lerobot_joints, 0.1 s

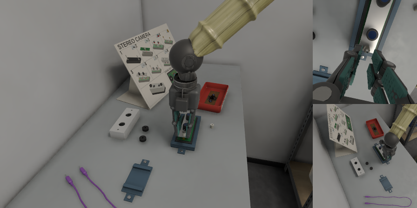R joints 139 2 22 95 -21 -48 111, 776 -47 83, 0 0 -100, -99 -16 0, 22. Torso joints 487. Camera 609 433 498, 40 -74 -54, -89 -45 -5
{"j1.pos": 139.1, "j2.pos": 2.3, "j3.pos": 22.0, "j4.pos": 95.0, "j5.pos": -21.2, "j6.pos": -48.5, "j7.pos": 110.7, "grip.pos": 19, "t1.pos": 487.4}

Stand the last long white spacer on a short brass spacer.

{"j1.pos": 141.5, "j2.pos": 4.1, "j3.pos": 22.3, "j4.pos": 95.6, "j5.pos": -21.5, "j6.pos": -50.9, "j7.pos": 110.2, "grip.pos": 19, "t1.pos": 487.8}
